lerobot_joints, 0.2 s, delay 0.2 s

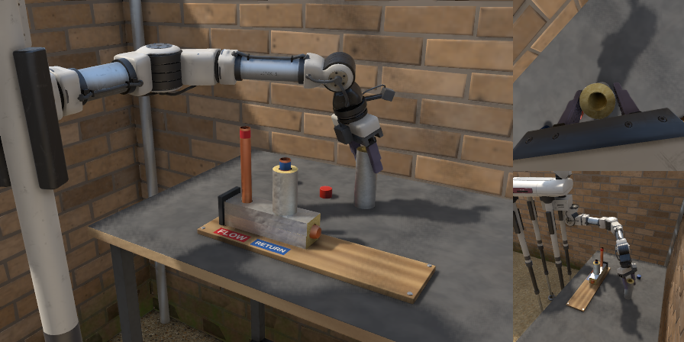R joints 20 93 93 68 -80 -69 143, 669 -581 102, 23 -31 -92, -80 -59 0, 54. Torso joints 673. Base. Camera -423 -567 483, 92 20 -35, 21 -98 -2
{"j1.pos": 19.5, "j2.pos": 92.8, "j3.pos": 93.3, "j4.pos": 68.2, "j5.pos": -80.3, "j6.pos": -69.3, "j7.pos": 143.2, "grip.pos": 49, "t1.pos": 672.6, "forward.pos": 0.0, "left.pos": 0.0, "turn_left.pos": 0.0}

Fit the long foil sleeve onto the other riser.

{"j1.pos": 19.6, "j2.pos": 92.8, "j3.pos": 93.3, "j4.pos": 68.3, "j5.pos": -80.3, "j6.pos": -69.3, "j7.pos": 143.2, "grip.pos": 41, "t1.pos": 672.6, "forward.pos": -0.1, "left.pos": -0.2, "turn_left.pos": 0.0}
